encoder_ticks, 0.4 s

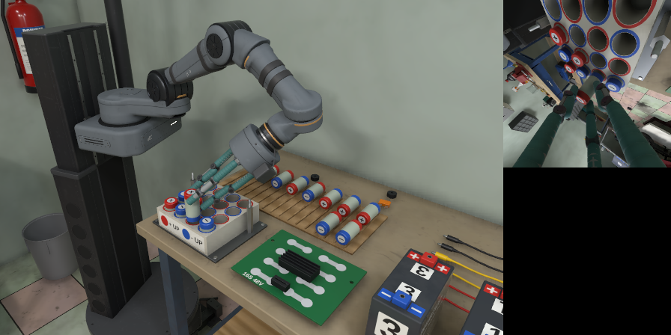R joints -8 31 53 73 -70 112 17, 439 -245 114, -68 -32 -66, 59 28 -75, 38. Torso joints 749. Base. Camera 816 -867 563, -33 82 -46, 93 37 0
1952,2396,2649,2880,1250,3321,2240,38,749,0,0,2048

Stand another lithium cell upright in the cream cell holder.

1947,2403,2648,2885,1260,3306,2248,28,749,0,0,2048
